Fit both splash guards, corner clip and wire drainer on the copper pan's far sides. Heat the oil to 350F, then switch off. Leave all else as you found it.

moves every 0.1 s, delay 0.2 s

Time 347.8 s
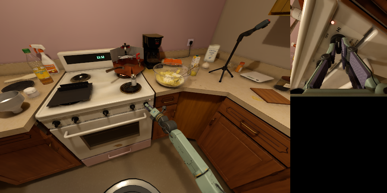C539 R506638385449513585548587515012e570636249

hold
hold
hold
hold
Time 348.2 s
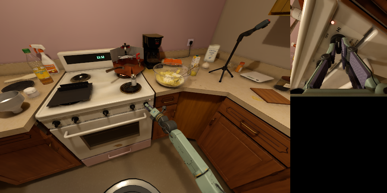C539 R506638385449513585548587515012e570636249

hold
hold
hold
hold
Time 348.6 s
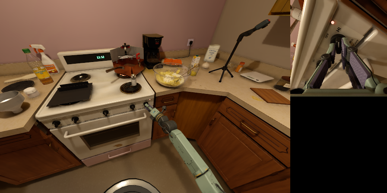C539 R506638385449513585548587515012e570636249

hold
hold
hold
hold
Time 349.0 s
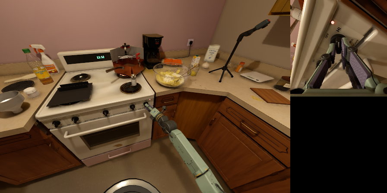C539 R506638385449513585548587515012e570636249

hold
hold
hold
hold
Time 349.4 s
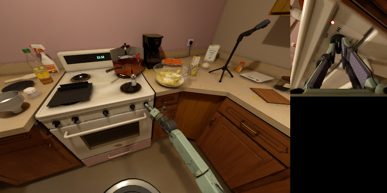C539 R506638385449513585548587515012e570636249

hold
hold
hold
hold
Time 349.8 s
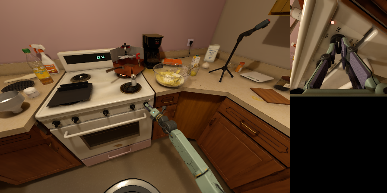C539 R506638385449513585548587515012e570636249

hold
hold
hold
hold
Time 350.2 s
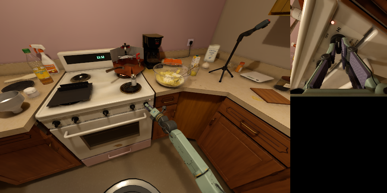C539 R506638385449513585548587515012e570636249

hold
hold
hold
hold
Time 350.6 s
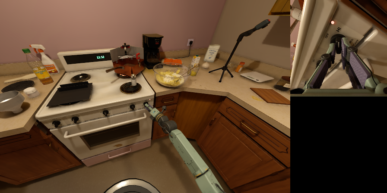C539 R506638385449513585548587515012e570636249

hold
hold
hold
hold
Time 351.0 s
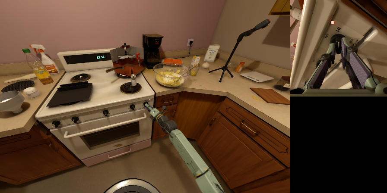C539 R506638385449513585548587515012e570636249

hold
hold
hold
hold
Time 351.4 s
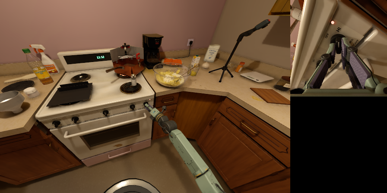C539 R506638385449513585548587515012e570636249

hold
hold
hold
hold
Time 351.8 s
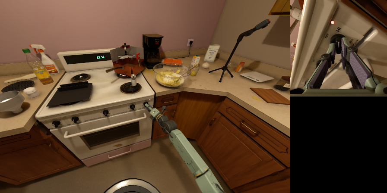C539 R506638385449513585548587515012e570636249

hold
hold
hold
hold
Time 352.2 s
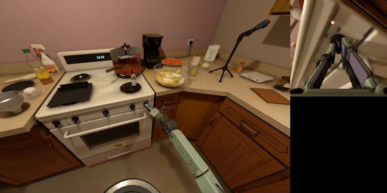C539 R506638385449513585548587515012e570636249

hold
hold
hold
hold
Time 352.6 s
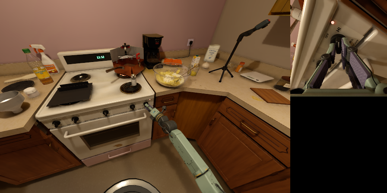C539 R506638385449513585548587515012e570636249

hold
hold
hold
hold
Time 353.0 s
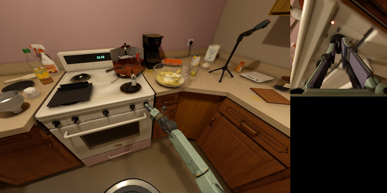C539 R506638385449513585548587515012e570636249

hold
hold
hold
hold
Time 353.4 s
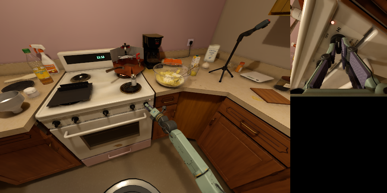C539 R506638385449513585548587515012e570636249

hold
hold
hold
hold
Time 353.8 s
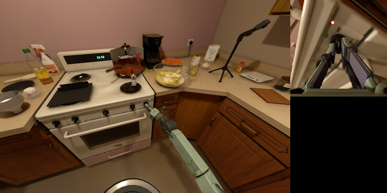C539 R506638385449513585548587515012e570636249

hold
hold
hold
hold
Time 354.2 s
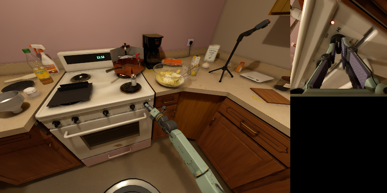C539 R506638385449513585548587515012e570636249

hold
hold
hold
hold
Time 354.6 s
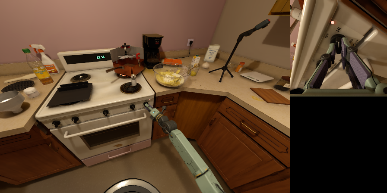C539 R506638385449513585548587515012e570636249

hold
hold
hold
hold
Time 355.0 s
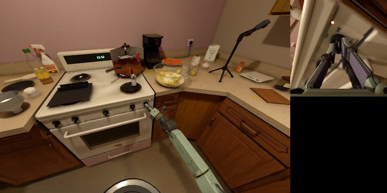C539 R506638385449513585548587515012e570636249

hold
hold
hold
hold
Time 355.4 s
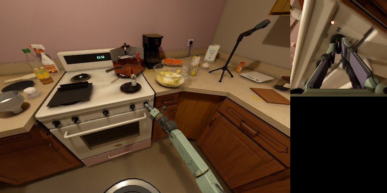C539 R506638385449513585548587515012e570636249

hold
hold
hold
hold
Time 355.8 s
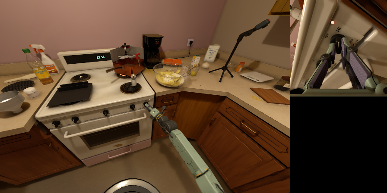C539 R506638385449513585548587515012e570636249

hold
hold
hold
hold
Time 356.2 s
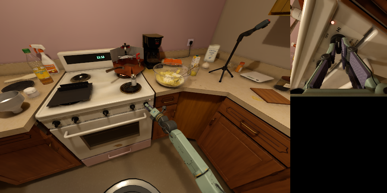C539 R506638385449513585548587515012e570636249

hold
hold
hold
hold
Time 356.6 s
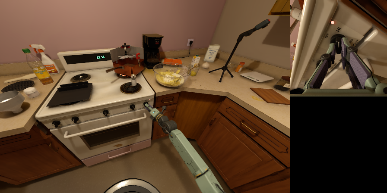C539 R506638385449513585548587515012e570636249

hold
hold
hold
hold
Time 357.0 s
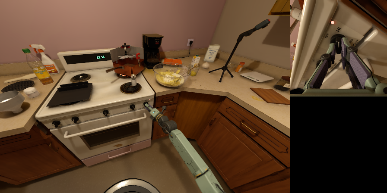C539 R506638385449513585548587515012e570636249

hold
hold
hold
hold
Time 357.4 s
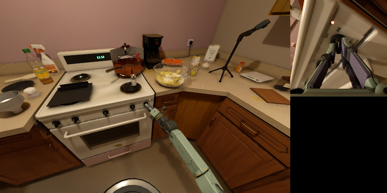C539 R506638385449513585548587515012e570636249

hold
hold
hold
hold
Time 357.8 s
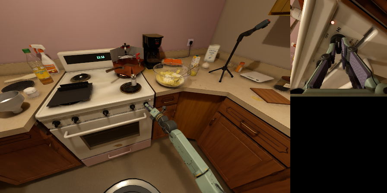C539 R506638385449513585548587515012e570636249

hold
hold
hold
hold
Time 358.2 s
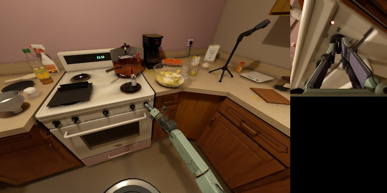C539 R506638385449513585548587515012e570636249

hold
hold
hold
hold
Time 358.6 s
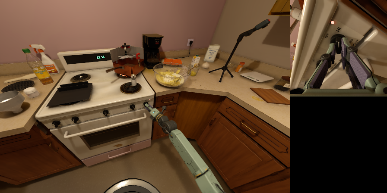C539 R506638385449513585548587515012e570636249

hold
hold
hold
hold
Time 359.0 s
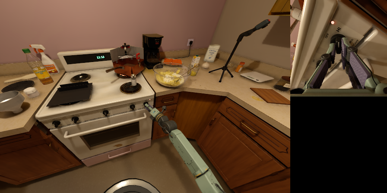C539 R506638385449513585548587515012e570636249

hold
hold
hold
hold
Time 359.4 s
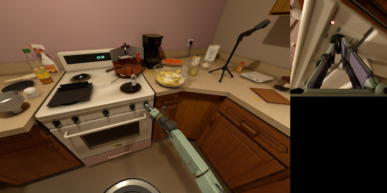C539 R506638385449513585548587515012e570636249

hold
hold
hold
hold
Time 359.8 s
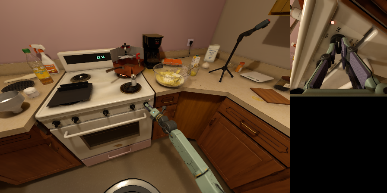C539 R506638385449513585548587515012e570636249

hold
hold
hold
hold
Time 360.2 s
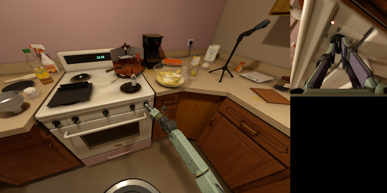C539 R506638385449513585548587515012e570636249

hold
hold
hold
hold
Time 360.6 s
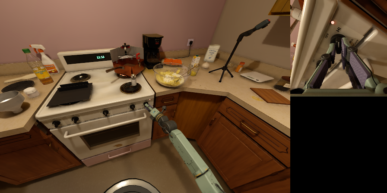C539 R506638385449513585548587515012e570636249

hold
hold
hold
hold
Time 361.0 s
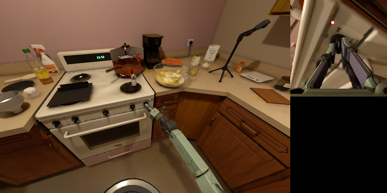C539 R506638385449513585548587515012e570636249

hold
hold
hold
hold
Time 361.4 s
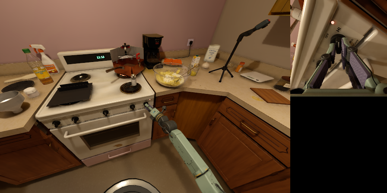C539 R506638385449513585548587515012e570636249

hold
hold
hold
hold
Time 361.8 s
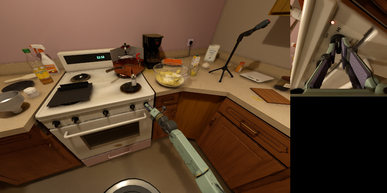C539 R506638385449513585548587515012e570636249

hold
hold
hold
hold
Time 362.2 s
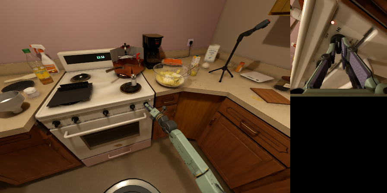C539 R506638385449513585548587515012e570636249

hold
hold
hold
hold
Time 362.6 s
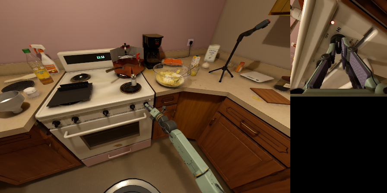C539 R506638385449513585548587515012e570636249

hold
hold
hold
hold
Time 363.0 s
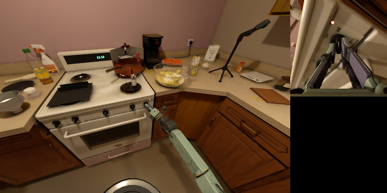C539 R506638385449513585548587515012e570636249

hold
hold
hold
hold
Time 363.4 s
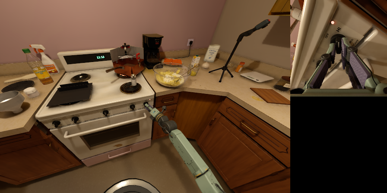C539 R506638385449513585548587515012e570636249

hold
hold
hold
hold
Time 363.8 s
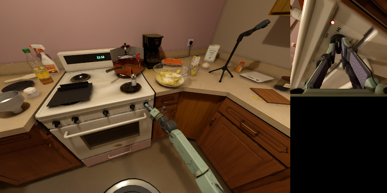C539 R506638385449513585548587515012e570636249

hold
hold
hold
hold
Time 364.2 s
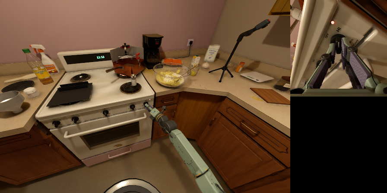C539 R506638385449513585548587515012e570636249

hold
hold
hold
hold
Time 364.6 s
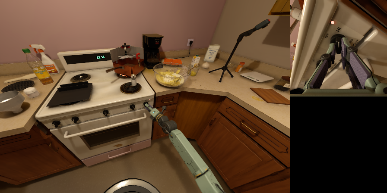C539 R506638385449513585548587515012e570636249

hold
hold
hold
hold
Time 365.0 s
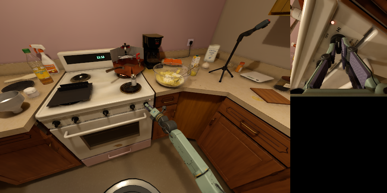C539 R506638385449513585548587515012e570636249

hold
hold
hold
hold
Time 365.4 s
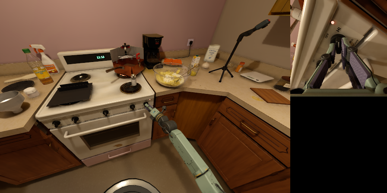C539 R506638385449513585548587515012e570636249

hold
hold
hold
hold
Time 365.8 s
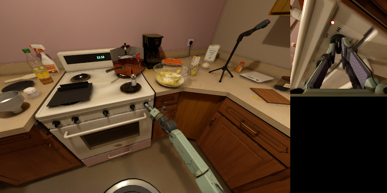C539 R506638385449513585548587515012e570636249

hold
hold
hold
hold
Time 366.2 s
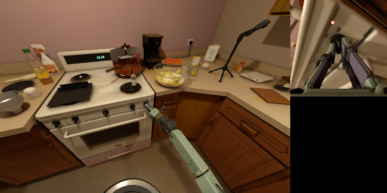C539 R506638385449513585548587515012e570636249

hold
hold
hold
hold
